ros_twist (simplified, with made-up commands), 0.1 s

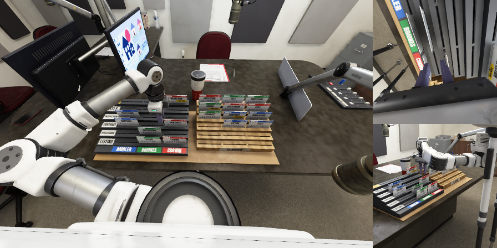R 618 131 194, 0 1 -100, 100 0 0, 26. Base. Head 2 52. Camera 245 2 634, 61 2 -79, 3 -100 0

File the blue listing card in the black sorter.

twist: {linear: {x: 0.021, y: -0.226, z: 0.001}, angular: {x: 0.00, y: 0.00, z: 0.00}}
gripper: {position: 0.026}
cmd_vel: {linear: {x: 0.000, y: 0.000}, angular: {z: 0.00}}
head: {pan: 0.00, tilt: 0.00}
